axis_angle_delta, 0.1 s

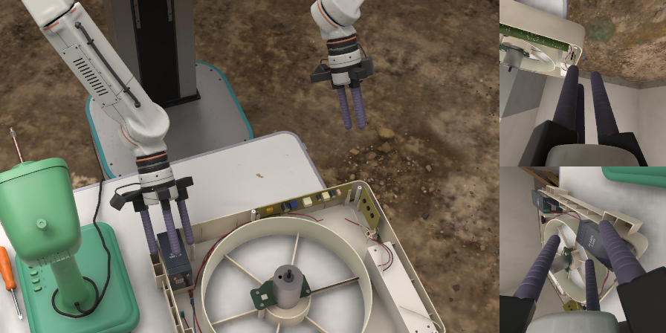R 795 -200 124, 75 -3 -67, -37 -85 -38, 70. L 673 260 184, 64 2 -77, -36 89 -29, 24. Camera 1512 -352 1353, -55 24 -80, 36 93 3

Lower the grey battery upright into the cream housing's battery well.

right position: -2.6 0.1 2.9; rotation: -0.41 0.89 -0.18 0.2
left position: -0.1 0.0 0.1; rotation: -0.11 -0.99 0.01 0.1
